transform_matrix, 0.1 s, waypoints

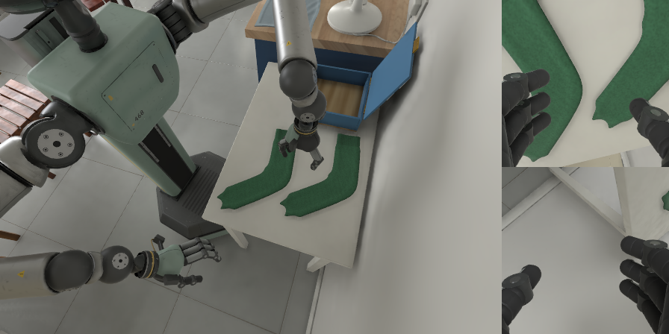R 462 -298 105, 54 37 -76, 13 85 51, 74, tips 0 -52 145, 23 40 147, 0 40 147, -23 40 147. L 555 107 133, 0 -2 -100, 97 -25 1, 74, tips 0 51 145, 23 -41 147, 0 -40 147, -23 -40 147. Base. Camera 665 -262 829, -29 34 -89, 87 49 -10
right matrix: -0.834 0.132 0.536 0.462 0.373 0.851 0.370 -0.298 -0.407 0.508 -0.759 0.105; gripper: 0.074; thumb: 0.000 -0.052 0.145; index: 0.023 0.040 0.147; middle: 0.000 0.040 0.147; ring: -0.023 0.040 0.147
left matrix: 0.247 0.969 0.001 0.555 0.969 -0.246 -0.020 0.107 -0.019 0.005 -1.000 0.133; gripper: 0.074; thumb: 0.000 0.051 0.145; index: 0.023 -0.041 0.147; middle: 0.000 -0.040 0.147; ring: -0.023 -0.040 0.147
base: 0.000 0.000 0.000

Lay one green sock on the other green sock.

right matrix: -0.851 0.255 0.458 0.485 0.423 0.850 0.313 -0.249 -0.310 0.460 -0.832 0.104; gripper: 0.053; thumb: 0.000 -0.039 0.145; index: 0.023 0.032 0.147; middle: 0.000 0.032 0.147; ring: -0.023 0.032 0.147
left matrix: -0.109 0.994 0.006 0.571 0.994 0.109 -0.023 0.135 -0.023 0.003 -1.000 0.130; gripper: 0.053; thumb: 0.000 0.039 0.145; index: 0.023 -0.032 0.147; middle: 0.000 -0.032 0.147; ring: -0.023 -0.032 0.147
base: 0.000 0.000 -0.001
